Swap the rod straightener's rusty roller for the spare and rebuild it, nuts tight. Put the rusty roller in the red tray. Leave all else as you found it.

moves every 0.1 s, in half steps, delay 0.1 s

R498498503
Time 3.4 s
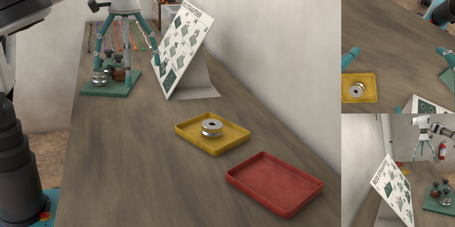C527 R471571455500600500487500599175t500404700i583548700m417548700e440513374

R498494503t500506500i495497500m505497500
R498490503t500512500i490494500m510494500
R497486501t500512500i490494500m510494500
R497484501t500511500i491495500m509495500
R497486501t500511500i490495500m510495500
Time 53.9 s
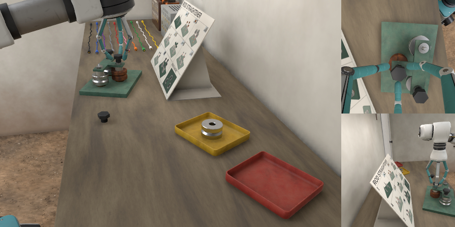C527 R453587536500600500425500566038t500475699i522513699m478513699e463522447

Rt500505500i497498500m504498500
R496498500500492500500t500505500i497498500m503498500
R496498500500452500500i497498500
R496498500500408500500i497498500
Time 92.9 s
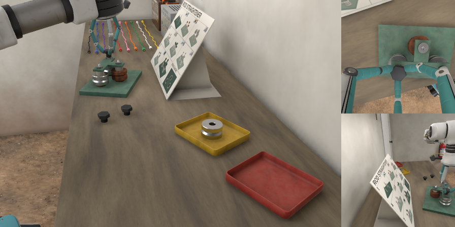C527 R441587552500600500450500414025t500482698i516510699m483509698e455526464

R497496499500356500500t500520493i475482488m527487489
R497496499500356500500t500523492i471480486m530485487
R499496498500356500500t500525490i468478483m533483484
R499496498500354500500t500528489i464477481m537481482
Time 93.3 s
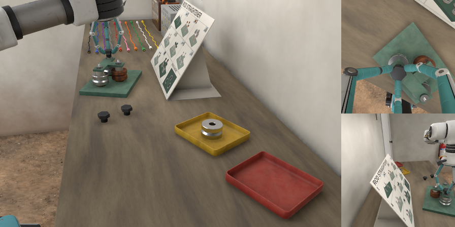C527 R441587552500600500530500405025t500482698i517510699m483509698e455527464

R499496498500354500500
R498496501500354500500t500529488i463476480m538481481
R500496500501356497500
R498496501501356497500
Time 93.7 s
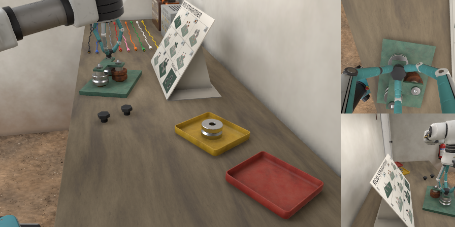C527 R441587551500600500591500459024t500482698i516509699m484509698e455528464

R500496500500356500500
R500496500500356500500t500530488i462476480m539480481
R498496501500356500500
R498496501500354500500
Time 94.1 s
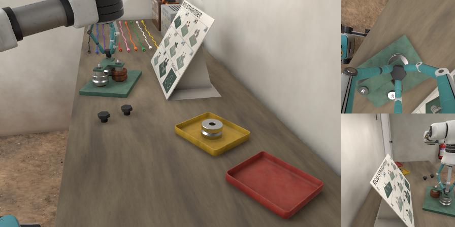C527 R441587551500600500592500540024t500482698i517509699m484509698e455529464

R498496501499364498500m537479481
R496496502499380498500t500527490i464479482m533481484
R496496502500412500500t500514496i481489493m517490494
Rt500501500i500500501m501500500
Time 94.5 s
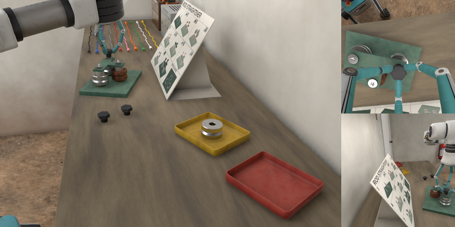C527 R441587551500600500536500593024t500482698i518509699m485510698e455529464

Rt500499500i501500500m500501500
Rt500499500i501500500m499501500
Rt500499499i501500499m499501499
Rt500498499i502501499m499501499
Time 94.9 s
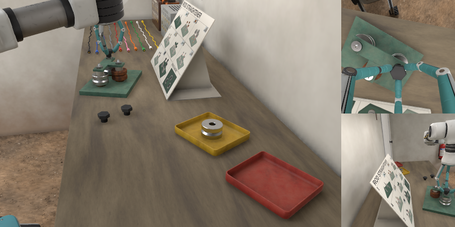C527 R441587552500600500516500599030t500478698i520510699m482511698e455529465

Rt500494500i505503500m494503500
Rt500493501i504504500
R497498499499508498500t500496501m495502501
R497498499499546498500t500499501i501502500
R497498499500592500500t500500501
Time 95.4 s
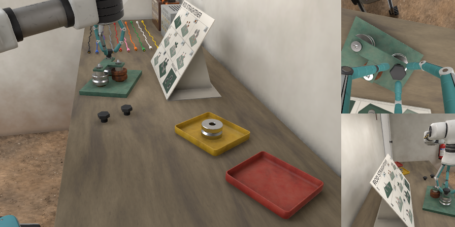C527 R441587552500600500516500599042t500472699i524513699m477514699e455529465

R497498499500626500500
R498498501502640499500e499492498
R498498501502644499500
R496496500502644499500
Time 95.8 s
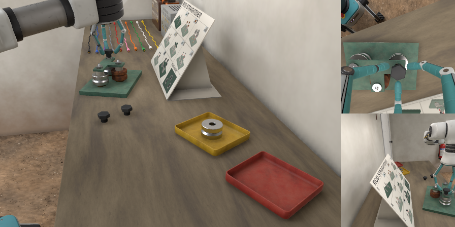C527 R442587551500600500570500572043t500472700i524514699m476514699e455529465

R497498499500646500500
R497498499500646500500
R498498501500646500500
R496496500502644499500
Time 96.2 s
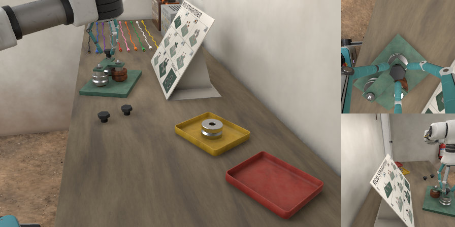C527 R442587551500600500599500486043t500472700i524514699m476514699e455527464

R497498499502644499500
R497498499502644499500
R497498499501644502500
R496498502501644502500
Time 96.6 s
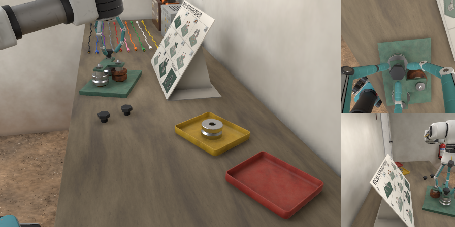C527 R442587551501600500556500417043t500472700i524514699m476514699e455526464

R496498502501644502500
R496498502500646500500
R496498500500646500500
R497498499500646500500
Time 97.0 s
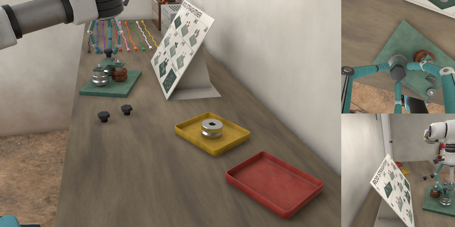C527 R441586552500600500486500401043t500472700i524514699m476514699e455526464

R497498499500644500500
R497498499500644500500
R496498500500644500500
R496498500500644500500
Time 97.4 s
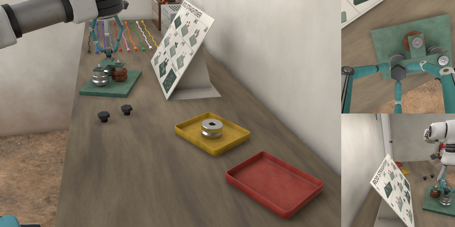C527 R441587551500600500412500453043t500472700i524514699m476514699e455525464

R498498501500644500500e496488502
R498498501500642500500
R498498501500628500500
R496498500500606500500t500503500i499499501m502499501
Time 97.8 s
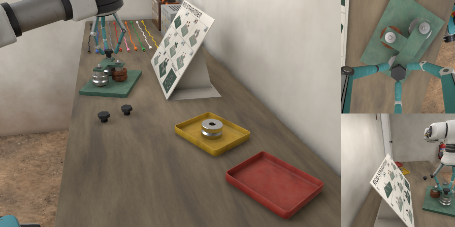C527 R442586552500600500403500524043t500472700i524514699m476514699e455523464

R497498499500568500500t500505500i494496501m504498501
Rt500505500i496498500m504498500
Rt500505500i495497500m505497500
R497498499500492500500t500505499i494496498m506496498
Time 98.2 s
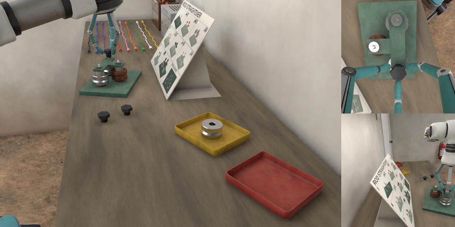C527 R441587551500600500425500566033t500477700i520511700m480512700e455522463

R498498501500452500500t500519494i476486491m524486491
R498498501500408500500t500503499i496498499m504498499
R498496501500374500500t500512496i485490494m516492494
R497496499500360500500t500521492i473483488m528485488
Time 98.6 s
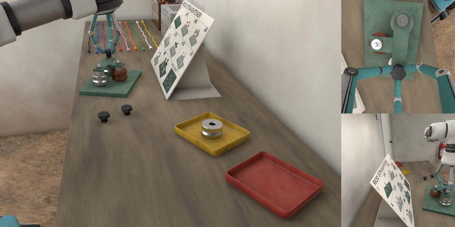C527 R441587551500600500413500549026t500481699i517510699m483509699e455523463

R496498500499356498500t500525491i469481486m532483486
R496498500499354498500i469481486
R496496500499354498500i469480485m533482485
R497496499500354500500m533483485
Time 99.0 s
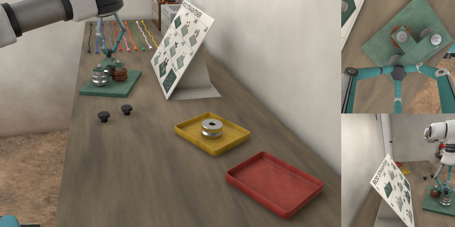C527 R441587552500600500408500460025t500482698i516510699m483509699e455524464

R497496499500356500500t500523492i470481486m532484486
R497496499500356500500
R497496499499356498500
R497496499499354498500
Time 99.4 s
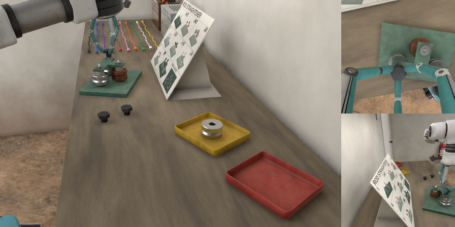C527 R441587552500600500458500409025t500482698i516510699m483509699e455525464

R497496499500354500500
R497496499500354500500t500522492i471481486m531485486
R499496498500356500500
R499496498502356499500
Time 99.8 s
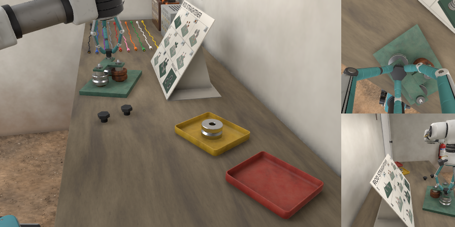C527 R441586552500600500550500413025t500482698i516510699m483509699e455527464

R499496498500356500500t500523492i470481486m533484486
R499496498500356500500
R500496500499356498500t500524491i469480485m533484485
R500496500500354500500
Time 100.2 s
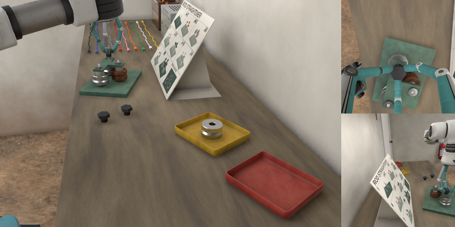C527 R441586551500600500598500478024t500482698i517509699m484509699e455527464

R500496500500354500500
R498496501500354500500
R498496501500356500500
R498496501500358500500
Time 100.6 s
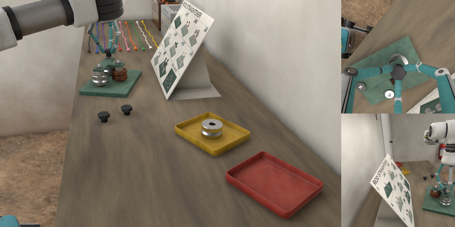C527 R441586551500600500581500558024t500482698i517509699m484509699e455528464

R498496501500372500500
R498496501500394500500t500518494i475486490m524488490
R498496501500432500500t500506498i491495497m508496497
R498496501499468498500t500499500i501500500m499500500
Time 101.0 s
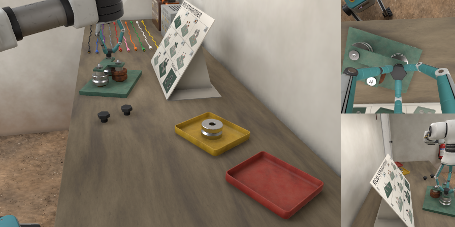C527 R441586551500600500524500597025t500482698i517509699m484509699e455529464

Rt500499500i501500500m499501500
Rt500499500i501501500m499501500
Rt500499500i501501500m498501500
Rt500494500i505503500m495503500
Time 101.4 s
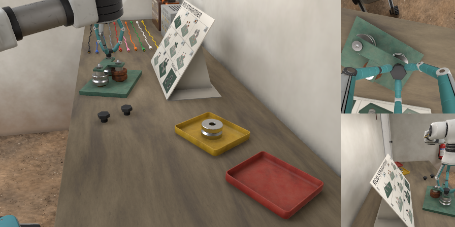C527 R442586551500600500516500599029t500479698i519510699m482510699e455528465

Rt500492501i505503500m494503501
Rt500494501
Rt500498501
R496498500500526500500m499501500
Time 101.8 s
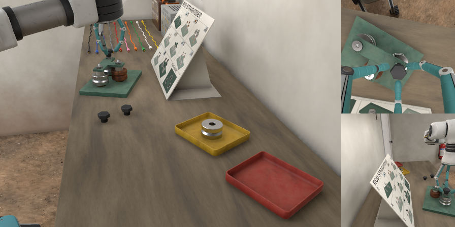C527 R442586551500600500516500599042t500472699i524513699m477513700e455528465

R496498500502570499500
R496498500502612499500
R497498499502634499500
R498498501501642502500
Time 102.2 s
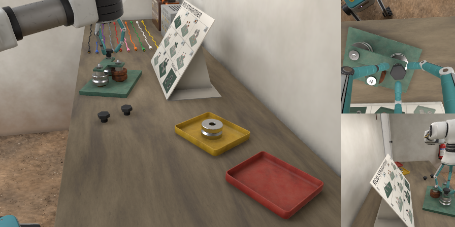C527 R441586551501600500545500589043t500472700i525514699m476514700e455528465

R498498501501644502500
R498498501501644502500
R496498500500644500500
R496498500500644500500
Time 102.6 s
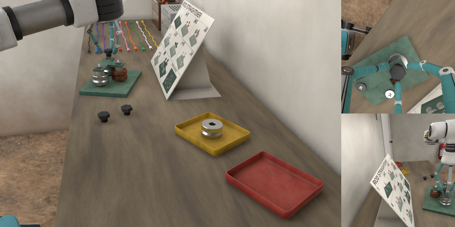C527 R442586552500600500596500527043t500472700i525514699m476514700e455528464

R496498500500646500500
R497498499500646500500
R497498499500646500500e499488498
R497498499500644500500
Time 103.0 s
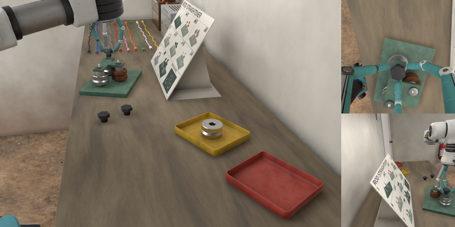C527 R441586552500600500585500447043t500472700i525514699m476514700e455527464

R497498499500644500500
R498498501500644500500
R498498501500644500500
R496498502500644500500
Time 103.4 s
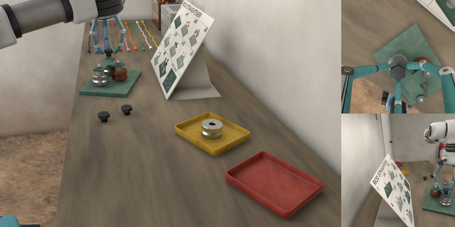C527 R441586551500600500517500402043t500472700i525514699m476514700e455525464

R496498500500644500500
R496498500500646500500
R497498499500646500500
R497498499500646500500
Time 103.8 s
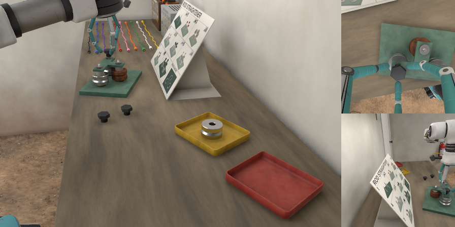C527 R441586552500600500439500421043t500472700i525514699m476514700e455525464

R497498499500644500500
R498498501500644500500
R496498502500644500500
R496498502500636500500
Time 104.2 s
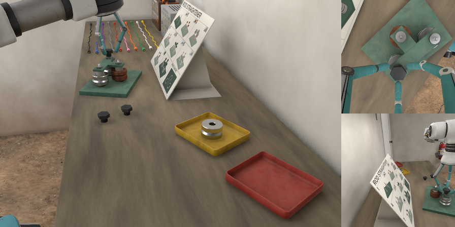C527 R442586551500600501400500503043t500472700i525514699m476514700e455523463

R496498500500620500500
R497498499500588500500t500505500i495498500m505497500
R497498499500550500500
Rt500505500
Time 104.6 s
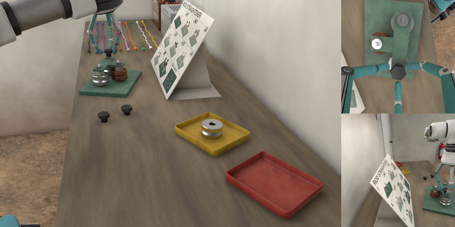C527 R441586552500600500423500563038t500475700i522513699m478513700e455522463

R497498499500504500500t500505500i496498500m504497500
R497498499500474500500t500505499i495497499m506497499
R497498499500428500500t500518494i478487492m523487491
R498498501500386500500t500503499i496497499m505498499
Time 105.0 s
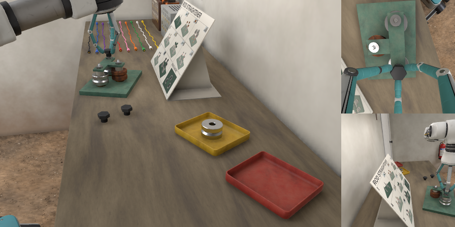C527 R441586551500600500424500565029t500480700i518511699m482510700e455522463

R498496501499364498500t500510497i488492496m514493495
R496496500499358498500t500517495i479486492m523488491
R496498500499356498500i478486491
R496498500500354500500t500516495i480486492
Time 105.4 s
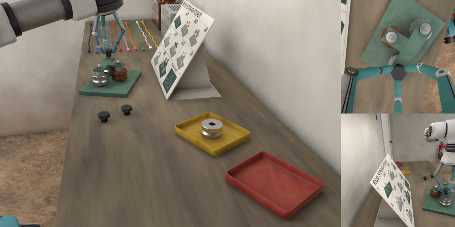C527 R442586552500600500400500491025t500482699i516511699m483509699e455524464

R497496499500354500500t500512496i485489494m517492494
R497496499500354500500t500511497i487490495m516493495
R497496499499356498500t500510497i487491495
R497498499499356498500
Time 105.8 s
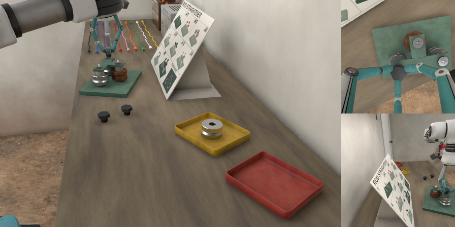C527 R441586552500600500441500419026t500482699i517510699m483509699e455525464

R497498499499356498500t500512496i486490494m518492493
R497498499500354500500t500513496i484489494m520491493
R497496499500354500500t500515495i482488492m522490491
R499496498500356500500t500516495i481487492
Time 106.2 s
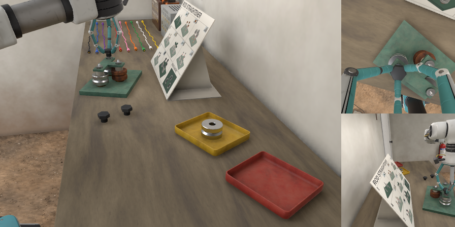C527 R441586552500600500520500402025t500481699i517510699m483509699e455526464

R499496498500356500500
R500496500500356500500i480487492m523489492
R498496501500354500500
R498496501499354498500
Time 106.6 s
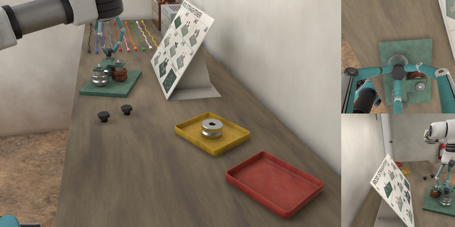C527 R441586551500600500586500449025t500481699i517510699m483509699e455527464

R498496501501354497500
R498496501501356497500i481488492m522490492
R500496500500356500500
R498496501500356500500t500515495i482488492m521491492
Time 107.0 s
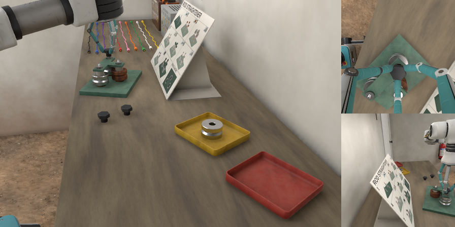C527 R441586551500600500598499520025t500481699i517510699m483509699e455527464

R498496501500356500500
R498496501500364500500
R498496501500380500500
R496496502499412498500t500507498i490494497m510495497
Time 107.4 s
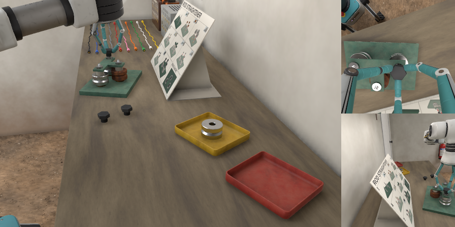C527 R441586551500600500544500590025t500481699i518509699m484509699e455528464

Rt500499500i499500500m500499500
Ri500501500m499500500
R498498501500496500500t500499500i501501500m499501500
Rt500499500i502501500m499501500
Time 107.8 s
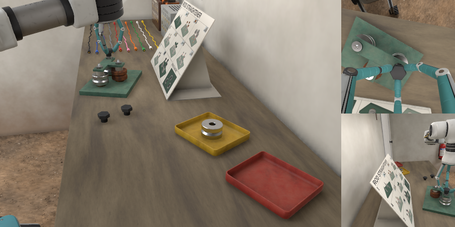C527 R441586551501600500516500599029t500479699i518511699m482509700e455528465

Rt500498500i502501500m498502500
Rt500493500i505503500m494504500
R496498500t500493500
Rt500496500
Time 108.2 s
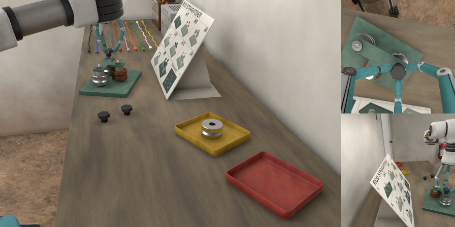C527 R442586552500600500516500599035t500476699i521512700m480512700e455528464

R496498500500508500500
R497498499500546500500
R497498499500592500500
R497498499500626500500
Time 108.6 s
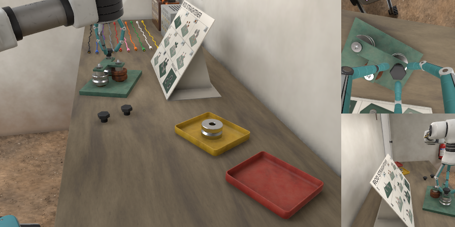C527 R441586552500600500522500598043t500472699i524514700m476514700e455528465

R496498500500640500500
R496498502500644500500
R496498502500646500500
R498498501500646500500
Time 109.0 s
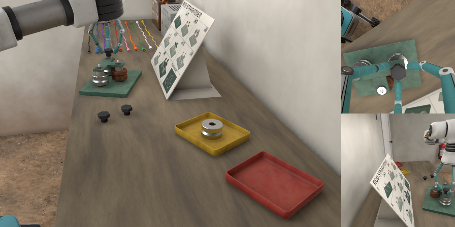C527 R441586552500600500588500547043t500472699i524514700m476514700e455528465

R497498499502644499500
R497498499502644499500
R497498499502644499500
R497498499500644500500
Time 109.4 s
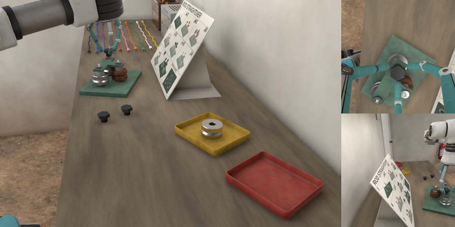C527 R441586552500600500597500476043t500472699i524514700m476514700e455527464

R497498499500644500500
R497498499500646500500e498490501
R497498499500646500500
R498496501500646500500
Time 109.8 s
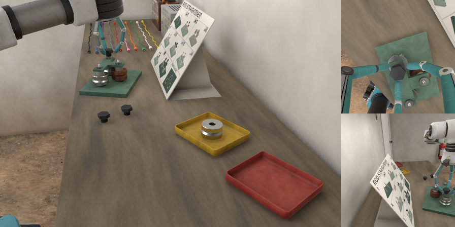C527 R441586551500600500547500412043t500472699i524514700m476514700e455527464

R496498502500644500500
R496498502500644500500
R496498500500644500500
R497496499502644499500
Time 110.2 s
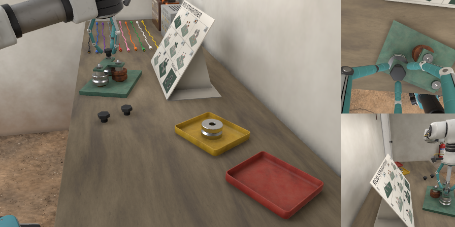C527 R442586552500600500466500406043t500472699i524514700m476514700e455525464

R497498499502644499500
R497498499500644500500
R496498500500646500500
R496498502500646500500
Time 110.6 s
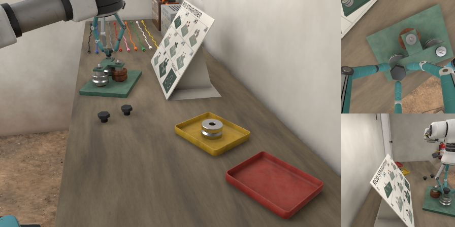C527 R441586551500600500407501462043t500472699i524514700m476514700e455524464

R496498502500642500500
R497498499500628500500
R497498499500606500500t500502501i497499500m503498500
R497498499500568500500t500507501i496497500m505497500
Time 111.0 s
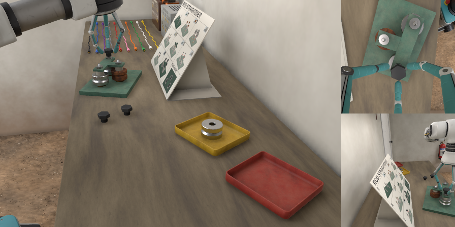C527 R441586552500600500409500542043t500472699i524514700m476514700e454523464

Rt500505500i496497500
Rt500506500i496497500m505497500
R498498501500492500500t500502500i499500500m501500500
R498498501500452500500t500511497i488494496m512493496
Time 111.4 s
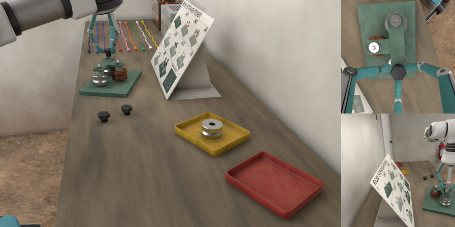C527 R441586551500600500426500567031t500478700i520511700m481511700e454523464

R497498499500406500500t500518493i478488491m522487491
R496498500500372500500t500517494i479487492
R496498500500360500500t500517494i479486491m523488491
R496496500500356500500t500519494i476483490m527486489
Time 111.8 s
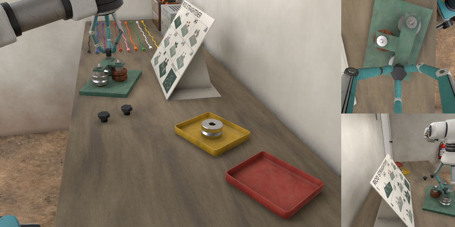C527 R442586551500600500405500531025t500482698i517511699m483509699e455523464

R496496500500356500500t500520493i475483489
R496496500499356498500t500522492i474482488m529485487
R497496499499356498500m529485488
R497496499499354498500t500521493i474483489
